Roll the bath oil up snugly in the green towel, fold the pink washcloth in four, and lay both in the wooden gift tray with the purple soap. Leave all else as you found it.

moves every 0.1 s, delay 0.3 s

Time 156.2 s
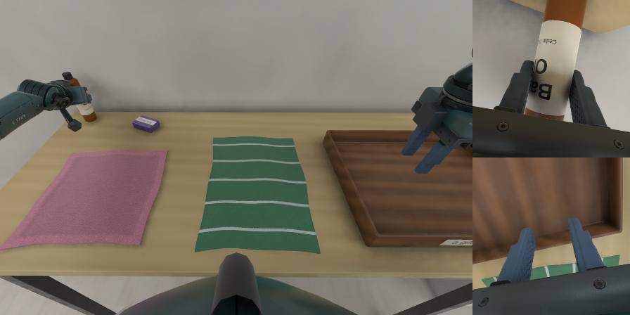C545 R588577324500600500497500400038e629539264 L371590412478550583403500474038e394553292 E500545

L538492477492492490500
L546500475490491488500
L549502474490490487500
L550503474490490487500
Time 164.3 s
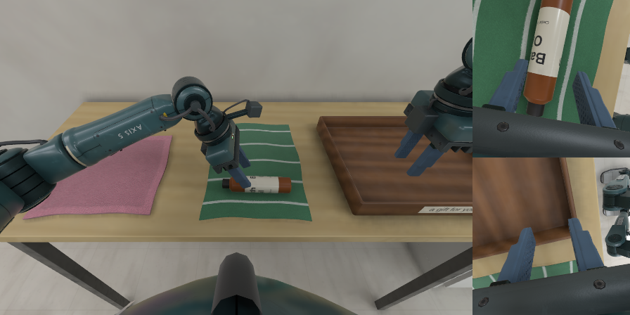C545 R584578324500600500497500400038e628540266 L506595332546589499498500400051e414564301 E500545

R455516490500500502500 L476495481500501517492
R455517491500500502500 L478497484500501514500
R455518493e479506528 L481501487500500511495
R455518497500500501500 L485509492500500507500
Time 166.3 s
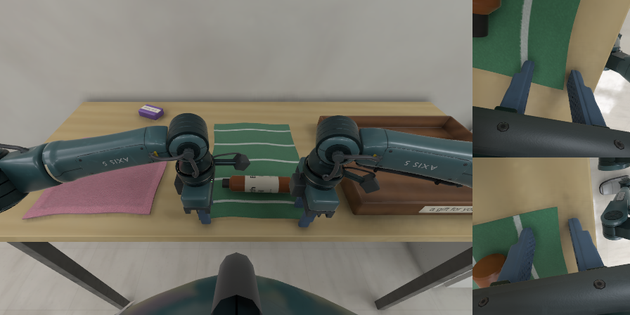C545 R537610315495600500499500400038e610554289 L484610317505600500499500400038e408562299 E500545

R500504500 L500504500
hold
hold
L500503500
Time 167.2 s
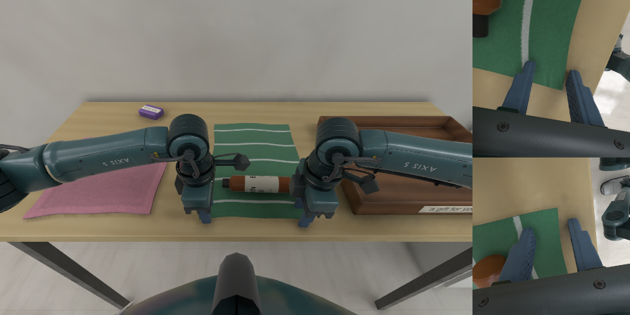C545 R537610315495600501499501400037e610555289 L484610317505600501499501400035e408562299 E500545

hold
hold
hold
hold
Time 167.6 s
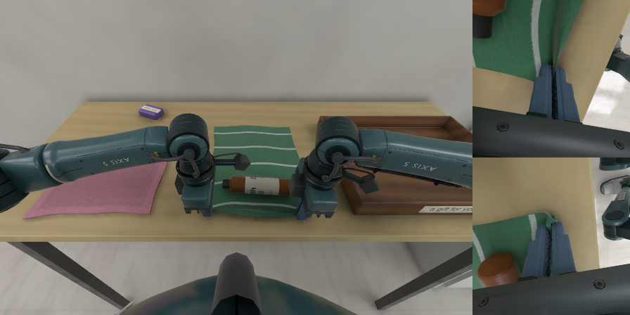C545 R537610315495600500499500400005e610554289 L484610317506600500499501400003e408562299 E500545

hold
R500491503497500500500 L499491503497500500500
R501480507495500500500 L500480507494500500500
R501475513492500500500 L500474513492500500500
R500476517490500500500 L500475518491500501500
R500480522489500500500 L500479522489500501500
R500484524488500500500 L501484524488500500500e516485510
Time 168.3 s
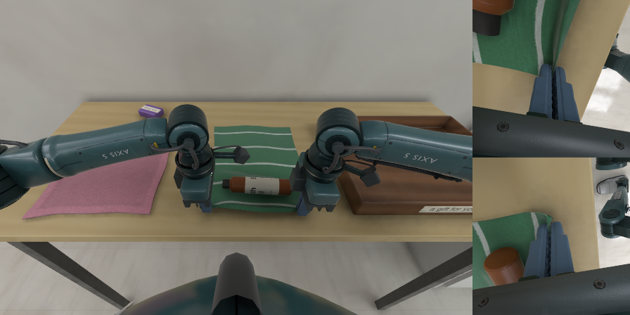C545 R537606316495600497499497400002e609553290 L484606318506600496499496400003e409560300 E500545

R500491526488500500500 L501491526488500500500e517482510
R501497527488500500500 L500497527488500501500e522483511
R501503526488500500500 L500502526488500501500e525488510
R501505523489500500500 L501505524489499500500e526494508
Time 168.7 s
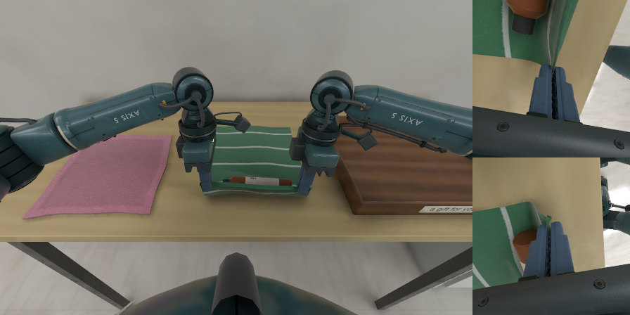C545 R537597325495598481499481402002e603549296 L484597327505598480499480402003e415555304 E500545

R500507521490500500500e474497514 L500507522490499500500e528497507
R500508519491500500500e474494513 L500508519491500500500e530498507
R500508516493500500500e478497510 L500508516493500500500e526496504
R501509512496500500500 L500509512496500500500e521498503
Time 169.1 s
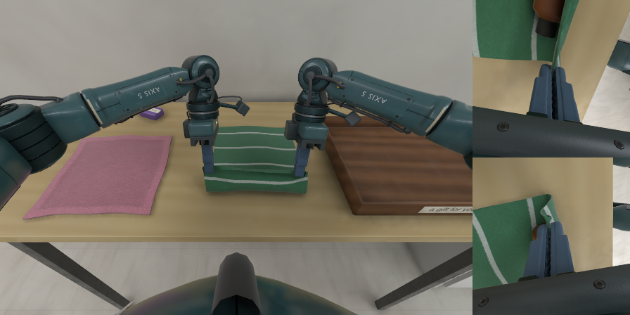C545 R537597334494594465499465406002e593550302 L484597336504594465499465406003e425549308 E500545

R501509510497500500500 L500508510498500500500e518501502
R500509509498500500500 L500508509498500500500e518502501
R500509509498500500500 L500509509498500500500
R500508508498500500534 L500508508498500500534
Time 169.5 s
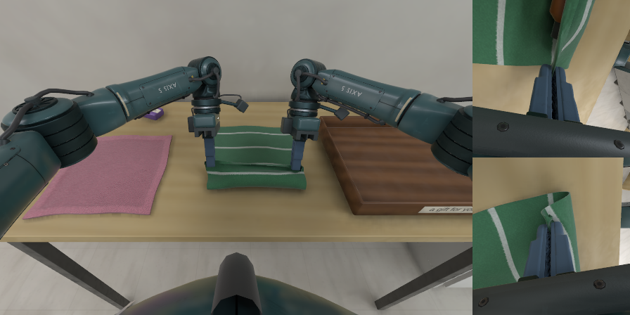C545 R537601342494588453499453412002e583549307 L484601345505588453499453412003e436548310 E500545

R500504506 L500503506
R500499505 L500499505
R500496504501500499500 L500497505501500501500
R500497504 L500497505
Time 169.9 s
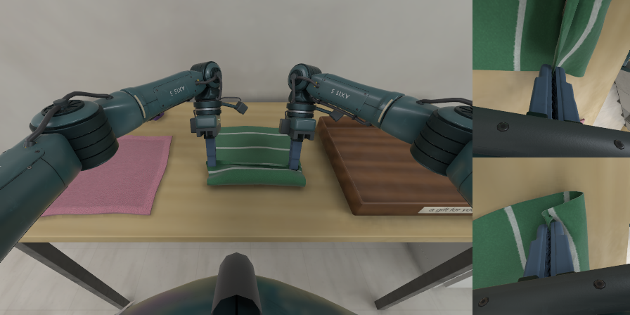C545 R537604346494587451499451413002e577550308 L484604348505587451498451413003e444550311 E500545

R500497504501500500500 L500497505501500500500
R500495505502500500500 L500495504502500500500
R500486504507500500500 L500486503507500500500
R500476502512500500500 L500477502512500500500
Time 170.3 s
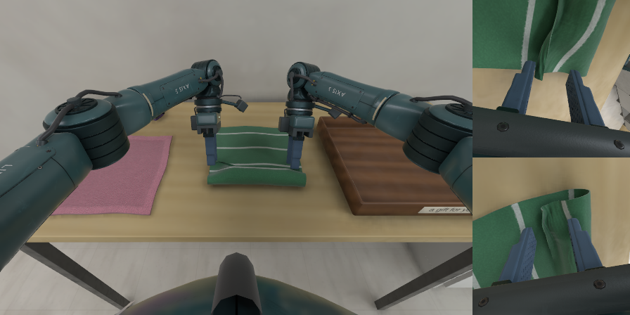C545 R537604348495587451499450413036e575550309 L484603350504587451499451413037e448549311 E500545

R502471499515500500504 L500472500515498499534
R504471497515500500500 L503472498517496497500
R509475494512500500500 L506478496518490495500
R515481490508500499500 L510487492519483491500
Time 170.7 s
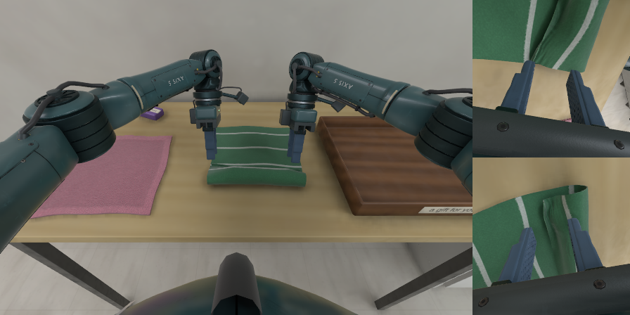C545 R537598349495591459499459409036e580546308 L484598352504591459499459409037e441545311 E500545

R519487486505500499500 L512494490519478488500
R521490484504500499500 L513496488518476487500
R521491484504500499500 L514496488518476486500
R522490484504500499500 L514495488519476486500
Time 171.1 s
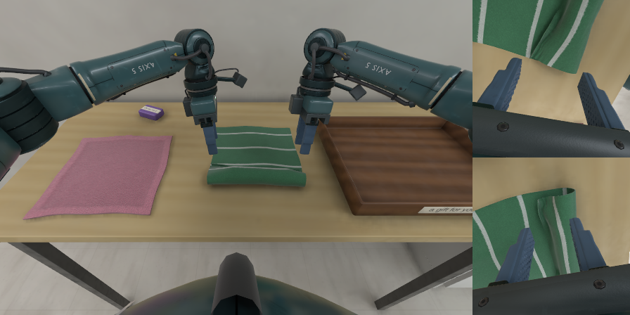C545 R540588348495597475499475403040e592540303 L486589351512598483508481402063e422541308 E500545

R522490484504500499500 L512495489519476486500
R522490484504499499500 L512494489518476486500
R521491484504499499500 L511494489518476486500
R521490484503500499500 L510493489519475486500
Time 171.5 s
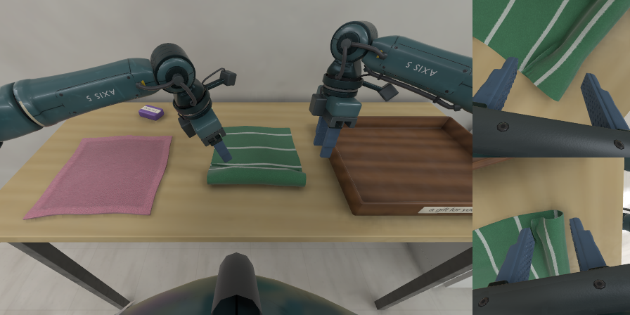C545 R548584341496598483498482402040e604538296 L491587347531593518540504409071e406543302 E500545

R522490485503500499500 L509492490519475486500
R522490485504500499500 L509491490519475486500
R520491485504500499500 L507491490518477487500e527520510
R517492487503500500500 L506492491515480489500e530487517
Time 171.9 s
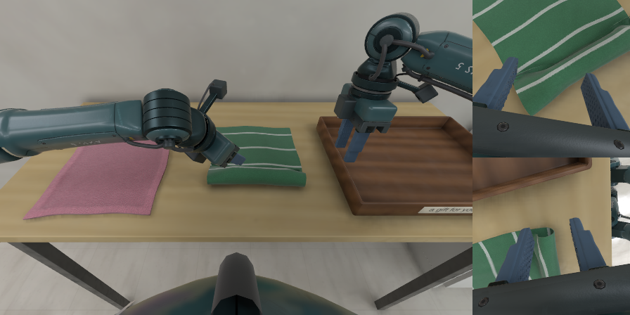C545 R559579333498599489499489401040e613537288 L497584341535573558575516436071e403548300 E500545

R514494489502500500500 L505493492513483490500e538448522
R515493489503500499500 L503493493514482490500e552439520
R518492487503500499500 L502492491516478489500e564459515
R517492488503500499500 L507500490515480490500e567484509
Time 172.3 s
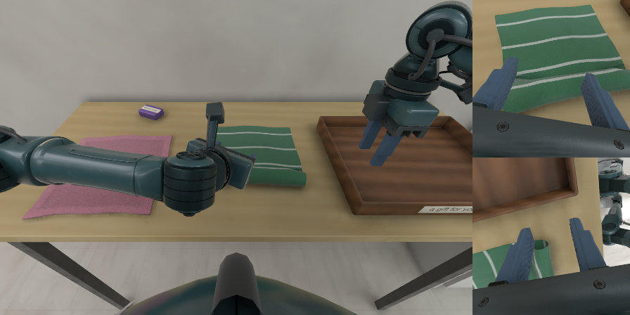C545 R567575328499600495499495400040e621536279 L500581337524552582592513464071e413552304 E500545

R509496493 L516517493508489494500e557499503
L521530498e546503499
L522535500e541502497
L518529500500500500500e534502496
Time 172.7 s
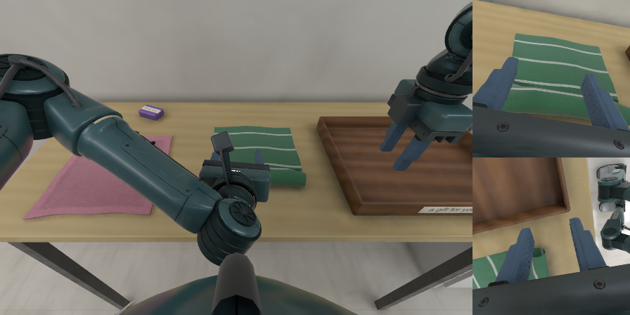C545 R574572323500600499499499400040e626535271 L502578333506530595600503493071e438535311 E500545

R501501500 L510515500
hold
hold
hold
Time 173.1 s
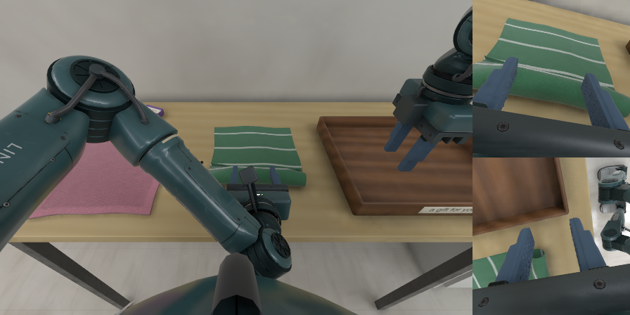C545 R575572321500600500499500400040e626535270 L511591332501525597600500499071e456536310 E500545

L500505516e502490499
L500511530e502488499
L500515523
L500518506
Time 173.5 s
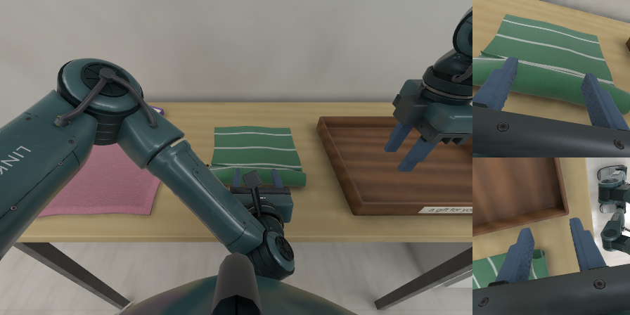C545 R575572321500600500499500400040e626535270 L512592332501526597600500499071e457536310 E500545

L501512498
hold
L500504499
hold
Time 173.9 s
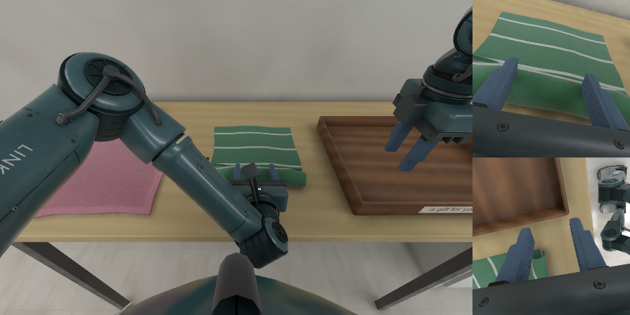C545 R575572321500600500499500400040e626535270 L512598340501526597600500499071e458535310 E500545

L500504501
L500503511
L500503522
L500505528
